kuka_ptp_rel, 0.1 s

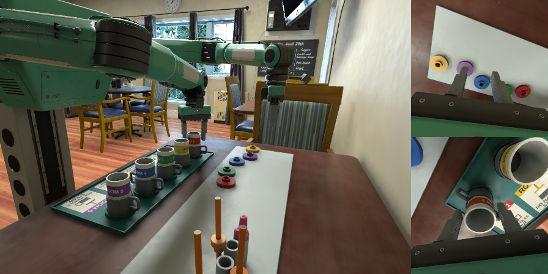R joints 84 -11 -101 84 -94 79 -40, 447 209 77, 0 0 -100, -70 -72 0, 63. L joints 89 35 -94 74 90 -86 -133, 716 252 158, 0 0 -100, 15 -99 0, 42. Torso joints 599. Base. Camera 791 -539 326, -36 89 -28, 93 38 2

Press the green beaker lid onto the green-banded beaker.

R: PTP_REL {A1 0.51, A2 0.08, A3 0.47, A4 0.28, A5 0.41, A6 0.43, A7 0.08}
